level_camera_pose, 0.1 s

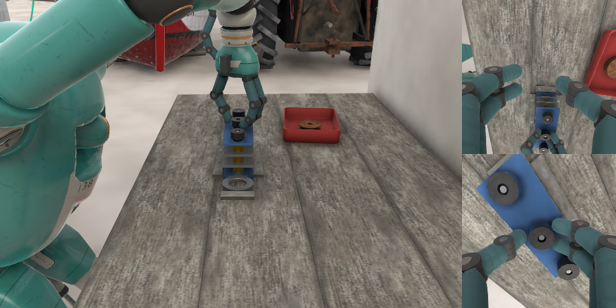R 8 287 799, 0 100 1, 83 1 -56, 27, tips 0 -22 145, 12 22 146, -12 21 146. L -12 196 1007, -1 100 0, 100 1 -2, 36, tips 0 27 145, 12 -26 146, -12 -26 146. Base. Camera 385, -1 42 91, 100 2 0
R502572450500600501583501444027t500500500i500500500m500500500 L497549502499600500600501498036t500500500i500500500m500500500 B500500500

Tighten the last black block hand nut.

R502572450499600501600501492028t500499500i500501500m500501500 Lm500499500
